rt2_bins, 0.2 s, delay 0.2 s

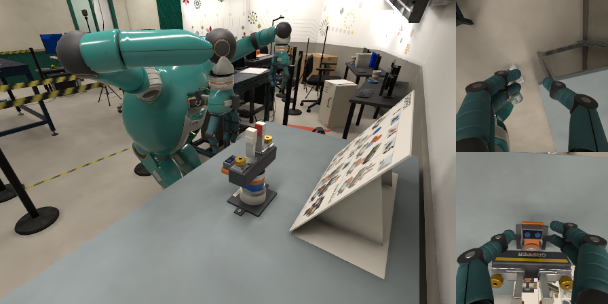R 463 -365 153, 0 0 -100, 8 100 0, 53, tips 0 -36 145, 12 35 146, -12 34 146. L 436 299 163, 1 0 -100, 89 -46 1, 32, tips 0 25 146, 12 -24 146, -12 -25 146. Base. Camera 717 -845 433, -39 78 -50, 90 44 -2

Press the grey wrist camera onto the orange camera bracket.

0 118 128 139 128 129 136 147 128 128 128 128 128 128 128 128 128 128 128 128 128 128 128 188 128 128 128 128 128 128 128 128 128 128 128 128
